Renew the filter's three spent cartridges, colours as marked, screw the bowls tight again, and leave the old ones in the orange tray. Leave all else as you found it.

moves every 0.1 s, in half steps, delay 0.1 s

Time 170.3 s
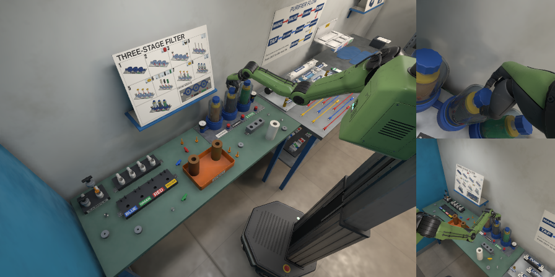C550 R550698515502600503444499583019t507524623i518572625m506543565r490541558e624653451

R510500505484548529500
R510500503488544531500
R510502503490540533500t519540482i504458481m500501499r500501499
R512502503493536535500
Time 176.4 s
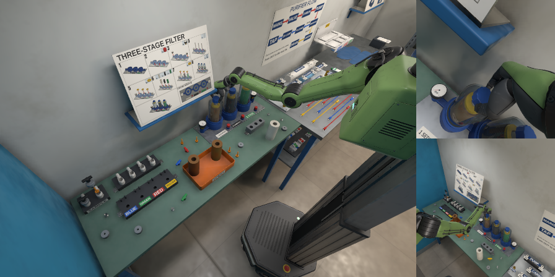C550 R525698494504600507416499555021t516523624i514572625m506545562r490543555e607649441

R500500494525460486500t500526492i505472491
R500500498516478493500t503505499i501495499
R502500498506492498500t504499500i499502500
Rt504499500i499503500
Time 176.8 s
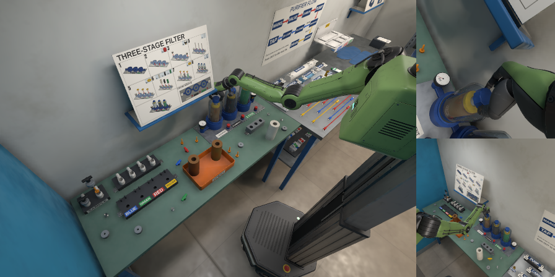C550 R524698493508597523406499534023t514521624i515572625m506545562r490543555e608650440

Rt503498500i499504500
Rt501493500i500506500m500499502r500499502
R500500502t499491500i500508500m500499505r500499505
Rt499494500i501504500m500500506r500497506
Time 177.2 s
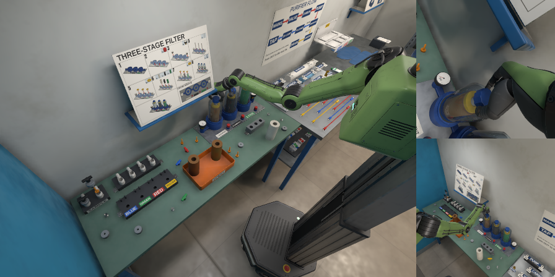C550 R525698493508597523406500533030t516516624i514579625m506545564r490543557e608650440

Rt499498500i501500500m500500506r500498507
Rt499501500m500500506r500499505
Rm500499505
Rr500500502
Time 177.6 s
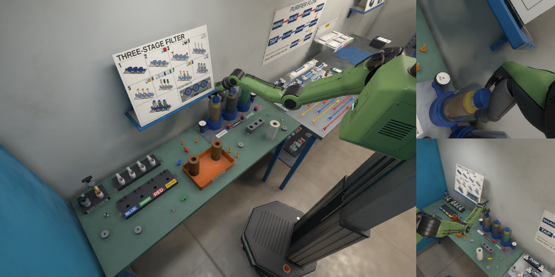C550 R524698493508597523406500533035t515513624i515580625m506544572r490540564e607650440

R500498502496508502500
R502498504484524507500m500500501
R502500506475540512500
R502500506471548516500
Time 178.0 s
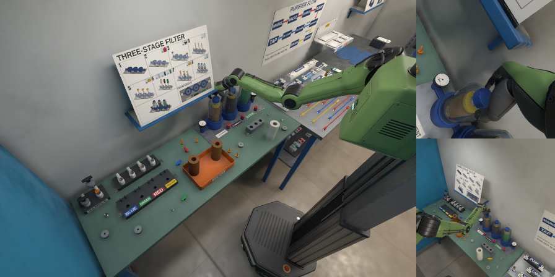C550 R525698493507599515410499544034t515513624i515580625m506544574r490540566e607649441

R506500502475542516500
R517502491487524509500
R524502478
R516500467500496500500
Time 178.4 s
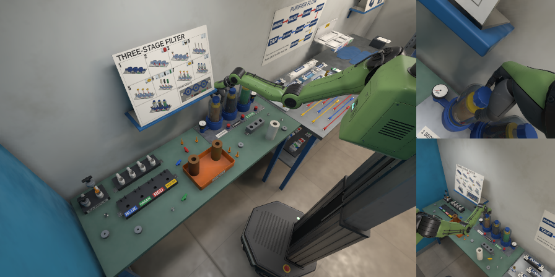C550 R527698492500600500423500564035t515513624i515583625m506544574r490540566e611652440

R509500459500492500500
R513500455500492498500i501488501
R525500460i501483501
R536500477500500498500i500479501
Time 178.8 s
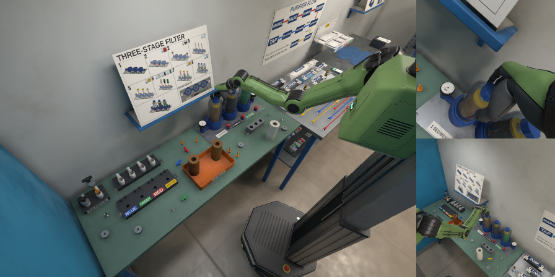C550 R528698485499600500421499561041t515513624i516595625m506544574r490540566e614656436

R544502499500506498500i499477500
R540502525500510498500i498482499
R527502544500512498500
R508506550500512498500i498501500
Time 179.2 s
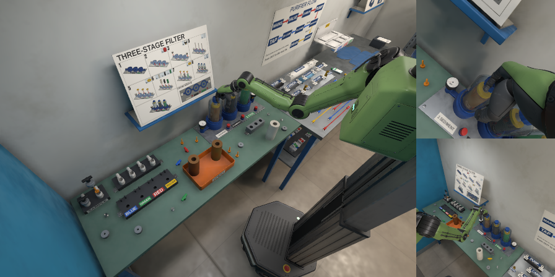C550 R535697485499600500423499564027t515513624i517567625m506544574r490540566e619659437

R489506543500508498500i498507500
R474506532i497512501
R465506519500498498500i498516502
R458504501500494500500i498520502
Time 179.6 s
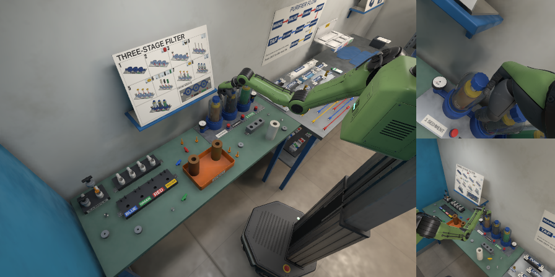C550 R534697493500600500427500568025t515514624i515564623m506544574r490540566e615654441

R456504479500490500500i499519501
R467502460500488498500i501511500
R486502451500488498500
R509500453500490498500i503497501
